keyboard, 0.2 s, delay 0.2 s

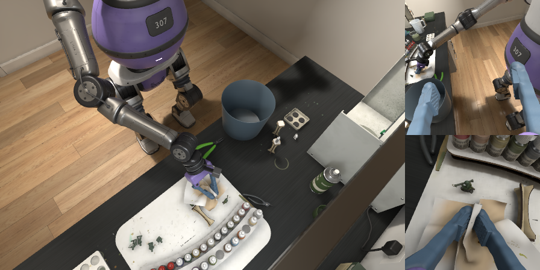R 46 841 249, 44 77 -46, -73 0 -69, 2. L 146 430 799, -76 46 -46, -57 -13 81, 100. Camera 862, 1 87 49, 100 -1 0

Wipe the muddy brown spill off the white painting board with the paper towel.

R> a2 w13
